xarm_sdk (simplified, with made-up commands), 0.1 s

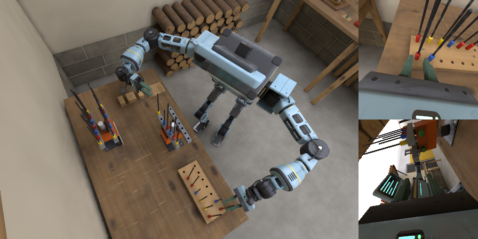R 493 -322 937, -7 100 0, 0 0 -100, 44. L 692 374 823, 72 -39 -57, -47 -88 0, 27. Base. Camera 948 181 1876, -40 -25 -88, -63 78 7
right.set_servo_cartesian([492.8, -321.6, 937.3, -89.8, 0.3, 3.8])
right.set_gripper_position(340)
left.set_servo_cartesian([692.3, 373.5, 823.0, 179.8, -55.2, -28.0])
left.set_gripper_position(206)
base.move(0.0, 0.0, 0.0)

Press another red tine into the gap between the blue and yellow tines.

right.set_servo_cartesian([492.4, -321.5, 937.7, -89.8, 0.2, 3.8])
left.set_servo_cartesian([692.1, 374.0, 823.6, 180.1, -55.3, -28.0])
